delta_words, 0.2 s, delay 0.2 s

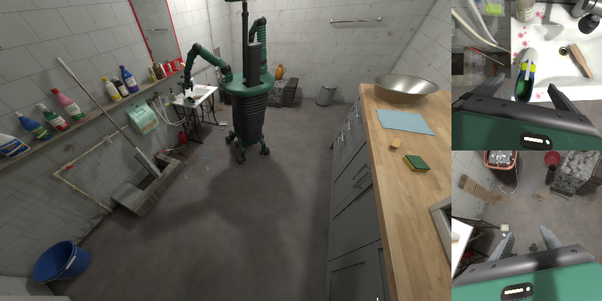R 254 560 2204, -4 94 33, 99 0 13, 65. L -540 790 1818, -26 94 22, 65 0 76, 110. Base. Camera 1648, -7 71 70, 100 9 0

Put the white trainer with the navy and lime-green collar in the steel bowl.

R left 1 tipaway 0 L left 4 down 18 away 5 B500500500
